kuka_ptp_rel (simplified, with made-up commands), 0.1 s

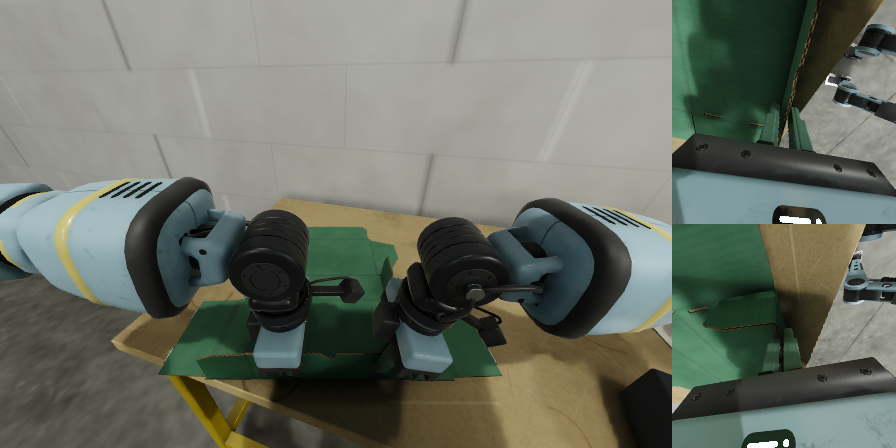R joints 134 37 -93 121 -84 73 -6, 435 -70 840, 3 26 -96, -100 0 -4, 2. L joints 142 25 -100 115 100 -81 -2, 436 62 842, 4 0 -100, -100 0 -4, 14. Torso joints 272. Base. Camera 244 0 1196, 86 0 -52, 0 -100 0

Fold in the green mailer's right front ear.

R: GRIP(0.0)
L: PTP_REL {A1 -0.02, A2 -0.06, A3 -0.01, A4 -0.04, A5 0.00, A6 -0.08, A7 -0.03}
L: GRIP(46.4)
